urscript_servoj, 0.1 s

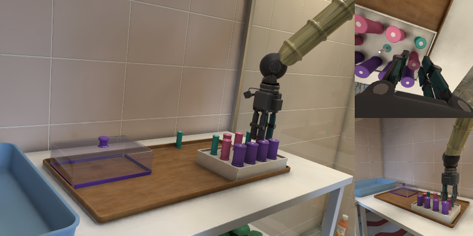R joints 145 40 7 118 116 42 -137, 621 -391 111, 1 -1 -100, -12 -99 1, 35. Torso joints 686. Camera 96 612 372, 66 -72 -21, -72 -69 11
servoj([2.5291, 0.7018, 0.1144, 2.0677, 2.0307, 0.7253, -2.3883])
rq_move(175)
set_torso([0.686])

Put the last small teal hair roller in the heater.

servoj([2.5651, 0.7031, 0.1230, 2.0631, 2.0648, 0.7636, -2.4117])
set_torso([0.685])
